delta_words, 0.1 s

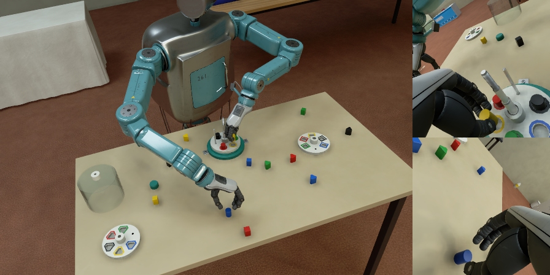R -23 888 714, 1 99 -13, 100 0 4, 30, tips 15 25 124, 24 69 125, 7 69 126. L 16 860 1036, -12 99 8, 53 -1 85, 13, tips 15 -32 124, 23 -60 125, 6 -60 126. Base. Camera 941, -7 64 77, 99 10 0

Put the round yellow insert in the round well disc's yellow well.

R right 0t500501500i500500500m500500500 L left 2 down 13 near 3 tipnear 1 cw 1 close 13t500492498i500503499m500505498
